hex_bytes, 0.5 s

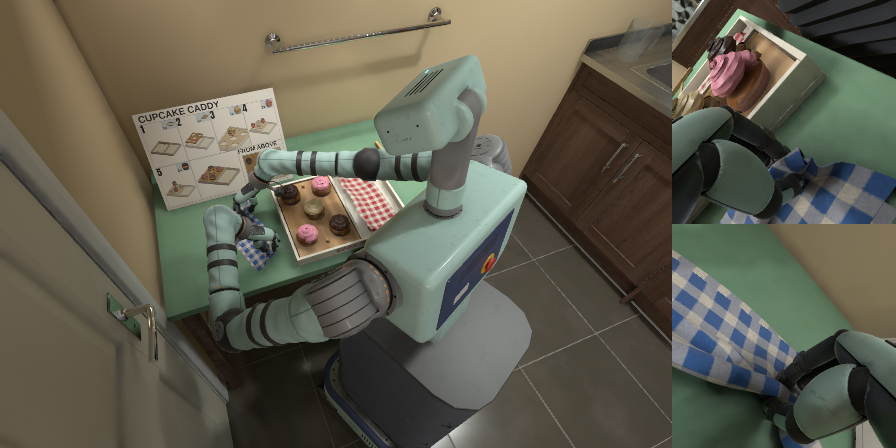R -268 906 759, -2 100 -1, -94 -3 -35, 0, tips 14 36 101, 17 48 103, 4 49 103. L -186 905 614, 2 100 1, -93 2 -36, 0, tips 14 -38 101, 17 -49 105, 3 -49 103. Base. Camera 1717, 1 78 62, 100 -2 0

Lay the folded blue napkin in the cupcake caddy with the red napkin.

7FF8407F27D17FB7E4FFF7FF81A7F67FF7F38008047E480480483B7EB8388057E3FFF7FB7DE7FE7F98187FB80782D7FE800800800
